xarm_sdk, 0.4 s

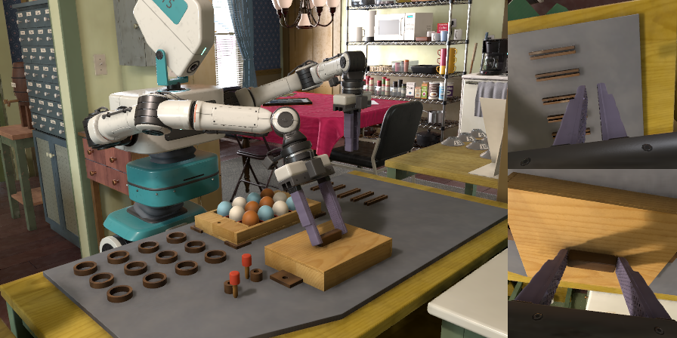R 726 -128 72, 48 -5 -88, 10 100 0, 70. L 471 360 138, 0 0 -100, 9 100 0, 16. Base. Camera 1308 -964 494, -66 70 -26, 73 68 -3
right.set_servo_cartesian([726.0, -127.6, 71.5, -179.9, 28.6, 174.5])
right.set_gripper_position(467)
left.set_servo_cartesian([471.2, 360.1, 137.6, 179.8, 0.1, 174.9])
left.set_gripper_position(105)
base.move(0.0, 0.0, 0.0)

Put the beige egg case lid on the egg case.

right.set_servo_cartesian([726.2, -127.8, 80.4, -179.9, 28.6, 174.5])
right.set_gripper_position(371)
